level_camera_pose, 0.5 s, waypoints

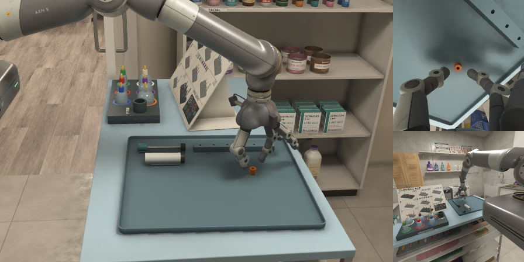R 175 650 1097, 2 100 2, 81 -3 59, 38, tips 0 -31 176, 30 125 157, 0 29 178, -30 124 157. Base. Camera 703, 1 46 89, 100 -3 0
R544662524502600502581497559038t500500500i500500500m500500500r500500500 B500500500

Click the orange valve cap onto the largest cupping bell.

R544668524502600502581497559021t500509500i500500501m500491500
